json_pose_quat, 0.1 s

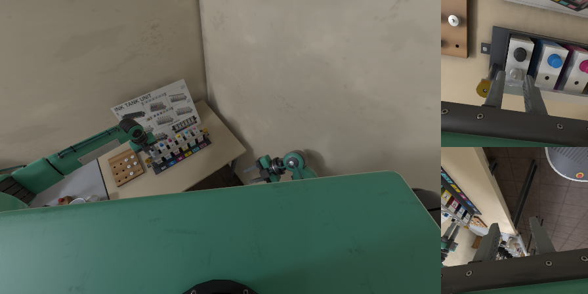R 316 -160 184, 4 67 -74, -82 -40 -41, 44. L 522 322 123, 1 0 -100, 47 -88 0, 26. Base. Head -6 61. Camera 119 -6 826, 49 -5 -87, -11 -99 0
{"right": {"position": [0.316, -0.160, 0.184], "rotation": [0.328, -0.823, 0.438, 0.149], "gripper": 0.044}, "left": {"position": [0.522, 0.322, 0.123], "rotation": [0.002, 0.970, 0.245, 0.002], "gripper": 0.026}, "base": [0.000, 0.000, 0.000], "head": [-0.106, 1.058]}

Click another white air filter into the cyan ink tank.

{"right": {"position": [0.315, -0.159, 0.184]}, "left": {"position": [0.519, 0.351, 0.131], "rotation": [0.002, 0.970, 0.245, 0.001]}, "head": [-0.104, 1.058]}
